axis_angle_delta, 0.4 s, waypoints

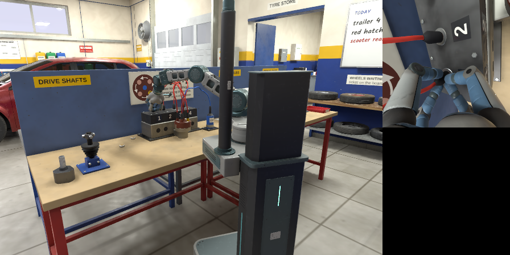R 734 358 195, 58 14 -81, -70 60 -39, 12, tips 0 -23 154, 8 0 149, 0 8 148, -23 0 156. Base. Camera -920 536 500, 93 -25 -26, -27 -96 -1

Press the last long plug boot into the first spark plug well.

position: 0.2 0.1 -0.2; rotation: -0.57 0.82 0.11 0.1; gripper: 0.0; thumb: 0.0 3.1 -2.0; index: -2.8 0.0 -2.5; middle: 0.0 -2.7 -2.5; ring: 4.7 0.0 -3.9
